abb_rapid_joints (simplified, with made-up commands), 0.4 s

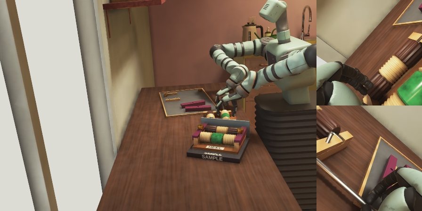R joints 100 20 -88 113 83 -108 158, 396 94 29, 0 13 -99, 100 -4 0, 0, tips 15 32 90, 16 46 91, 6 38 53. L joints 84 114 -94 144 47 -46 91, 408 335 77, 16 -3 -99, -99 5 -16, 53, tips 13 -6 105, 18 -72 105, 3 -72 105. Torso joints 209. Base. Camera 598 1818 625, 8 -95 -31, -100 -6 -8
T_ROB_R: MoveAbsJ [99.7,19.7,-87.9,113.3,83.2,-108.1,158.2], v10, fine, tool0;
T_ROB_R: g_MoveTo 0.0;
T_ROB_R: Set_thumb [15.3,32.0,89.9];
T_ROB_R: Set_index [15.6,45.8,91.4];
T_ROB_R: Set_middle [5.5,37.8,52.6];
T_ROB_L: MoveAbsJ [83.6,114.4,-94.1,144.1,47.0,-45.7,90.8], v10, fine, tool0;
T_ROB_L: g_MoveTo 52.7;
T_ROB_L: Set_thumb [13.0,-6.4,104.7];
T_ROB_L: Set_index [17.5,-71.9,105.4];
T_ROB_L: Set_middle [3.0,-71.6,105.0];
Set_torso [209.5];
Set_base [0.0,0.0,0.0];

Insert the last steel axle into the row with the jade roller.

T_ROB_R: MoveAbsJ [99.7,17.3,-87.8,110.4,83.1,-107.8,157.7], v40, fine, tool0;
T_ROB_R: g_MoveTo 0.4;
T_ROB_R: Set_thumb [17.7,47.0,81.6];
T_ROB_R: Set_index [20.0,29.8,78.4];
T_ROB_R: Set_middle [5.5,37.8,52.5];
T_ROB_L: MoveAbsJ [100.6,109.2,-120.6,142.7,30.2,-47.2,102.4], v300, fine, tool0;
T_ROB_L: g_MoveTo 52.2;
T_ROB_L: Set_thumb [13.1,-6.5,104.7];
T_ROB_L: Set_index [17.5,-72.1,105.4];
T_ROB_L: Set_middle [3.0,-71.0,105.0];
